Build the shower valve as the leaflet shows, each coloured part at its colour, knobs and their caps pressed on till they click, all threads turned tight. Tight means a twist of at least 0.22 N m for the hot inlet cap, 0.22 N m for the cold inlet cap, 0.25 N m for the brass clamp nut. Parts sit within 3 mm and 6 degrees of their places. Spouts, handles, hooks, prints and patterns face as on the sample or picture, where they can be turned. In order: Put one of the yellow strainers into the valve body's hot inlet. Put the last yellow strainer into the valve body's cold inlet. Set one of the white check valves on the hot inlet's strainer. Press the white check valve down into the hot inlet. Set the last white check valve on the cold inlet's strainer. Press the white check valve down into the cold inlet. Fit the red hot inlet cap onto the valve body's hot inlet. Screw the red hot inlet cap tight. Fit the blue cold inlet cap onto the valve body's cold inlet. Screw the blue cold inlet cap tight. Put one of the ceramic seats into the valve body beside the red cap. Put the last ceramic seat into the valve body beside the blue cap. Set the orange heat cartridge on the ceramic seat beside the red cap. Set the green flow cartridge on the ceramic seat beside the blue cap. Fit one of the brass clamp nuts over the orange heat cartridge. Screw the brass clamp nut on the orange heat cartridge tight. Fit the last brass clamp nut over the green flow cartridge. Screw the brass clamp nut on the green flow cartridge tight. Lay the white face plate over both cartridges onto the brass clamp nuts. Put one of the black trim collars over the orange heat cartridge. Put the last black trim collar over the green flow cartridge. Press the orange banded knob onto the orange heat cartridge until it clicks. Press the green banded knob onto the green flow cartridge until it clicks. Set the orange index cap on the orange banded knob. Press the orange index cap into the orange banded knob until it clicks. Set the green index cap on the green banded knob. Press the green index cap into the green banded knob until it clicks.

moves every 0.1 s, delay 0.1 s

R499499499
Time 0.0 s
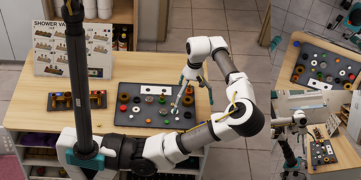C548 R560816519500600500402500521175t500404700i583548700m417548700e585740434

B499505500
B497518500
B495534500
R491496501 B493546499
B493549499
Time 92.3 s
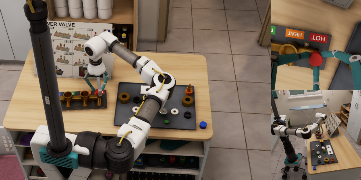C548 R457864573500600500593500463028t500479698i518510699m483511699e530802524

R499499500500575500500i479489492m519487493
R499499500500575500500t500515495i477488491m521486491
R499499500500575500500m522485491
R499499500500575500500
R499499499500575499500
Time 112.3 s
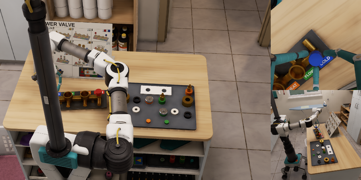C548 R401863568500600500453500588041t500473699i524513699m477514699e483797533

hold
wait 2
R499499499500500500500
hold
Rt500503500i496498500m504497500
hold
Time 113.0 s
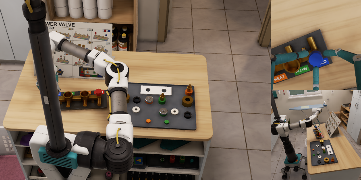C548 R401863569500600500432500573041t500473699i524513699m477514699e483797533

Rt500503500i496498500m504498500
Rt500503500i496498500m504498500
Rt500503500i496498500m504498500
Rt500499500i496498500m500499500
Rt500502499i496497498m505497498
Rt500509498i489493496m512493496
Rt500510497i487493495m514492495
R500499499
R500499499500513500500e500505500
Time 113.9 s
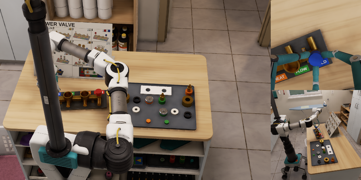C548 R401863569500600500432500574028t500479698i518510699m483510699e483797533

R500499499500537500500i487492496
R500499499500559500500
R500499499500572500500
R499499499500577500500t500509498i486494496
R499499499500578500500
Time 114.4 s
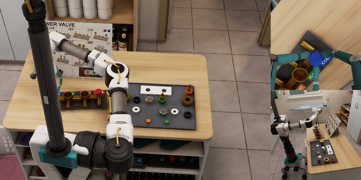C548 R401863569500600500489500599028t500479698i518509699m483510699e483798533

R499499499500578500500
R499499499500578500500
R499499499500578500500
R499499499500578500500i486493495m513491495
R499499499500578500500m514491495
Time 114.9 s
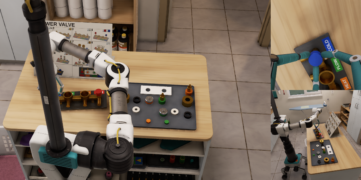C548 R401863568500600500584500554028t500479698i517510699m483510699e483798533

R499499499500579500500t500510497i485493495
R499499499500579500500t500511497i483492494m516490494e497504501
R499499500500578500500t500513496i481491493m518488493
R499499500500578500500
R499499500500578500500
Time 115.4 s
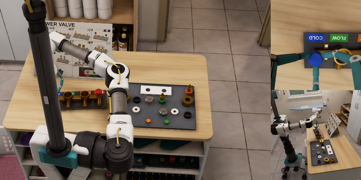C548 R401863568500600500585500448027t500479698i517510699m483510699e483798533

R499499500500579500500i482490493m518489493
R499499500500578500500
R499499500500578500500
R499499500500578500500
R499499500500578500500
